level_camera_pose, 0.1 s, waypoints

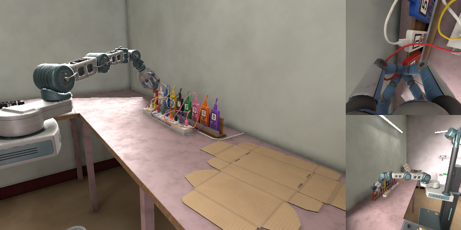R -121 276 1498, 44 80 39, -89 42 16, 1, tips 0 -12 152, 7 0 151, 0 9 153, -19 0 157. Base. Camera 416, 0 30 95, 100 -1 0
R470569625544580539411542516001t500500500i500500500m500500500r500500500 B500500500

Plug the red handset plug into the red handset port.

R469573625543581538410541515000t500527480i464500465m500462462r549500455 B499500500
